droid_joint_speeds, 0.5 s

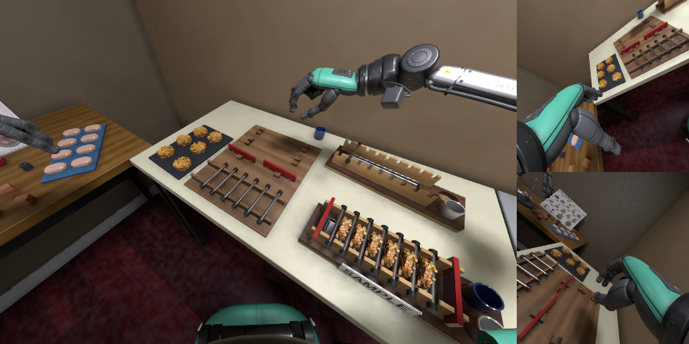R joints 108 65 -98 103 -44 32 132, 555 -123 203, 26 42 -87, 40 77 50, 17, tips 15 31 125, 24 63 125, 7 63 126, -10 40 66, -21 39 60. L joints 70 123 -48 126 124 -60 -20, 346 394 220, 0 0 -100, -90 43 0, 96, tips 15 12 123, 21 -106 124, 4 -106 125, -13 -107 122, -28 -104 102. Torso joints 234. Base. Camera 143 -3 424, 67 -2 -74, -3 -100 0

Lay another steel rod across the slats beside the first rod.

[-0.16, -0.48, 0.07, -0.03, 1.24, -0.87, -1.17, 0.82, 0.000, 0.000, 0.000, 0.000, 0.000, 0.000, 0.000, 0.000, 0.000, 0.000, 0.000, 0.000, 0.000, 0.000, 0.000, 0.00, 0.00, -0.01, 0.00, 0.00, 0.01, 0.00, 0.00, 0.000, 0.000, 0.000, 0.000, 0.000, 0.000, 0.000, 0.000, 0.000, 0.000, 0.000, 0.000, 0.000, 0.000, 0.000, 0.003, 0.000, 0.000, 0.000]
